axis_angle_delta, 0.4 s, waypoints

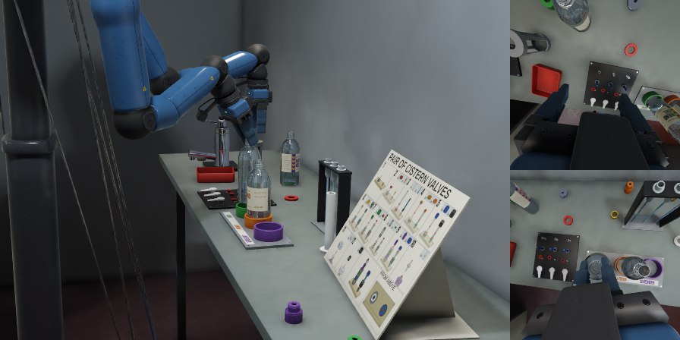R 455 54 1048, 48 13 -87, 26 -97 0, 25. L 551 330 1036, 0 0 -100, 0 -100 0, 94. Base. Camera -9 -1713 1383, 26 94 -23, 97 -26 2

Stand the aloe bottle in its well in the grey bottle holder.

right position: 0.0 0.1 -2.4; rotation: -0.02 -1.00 0.00 0.5; gripper: 1.7
left position: 0.0 0.0 0.0
base: 0.0 0.0 0.0
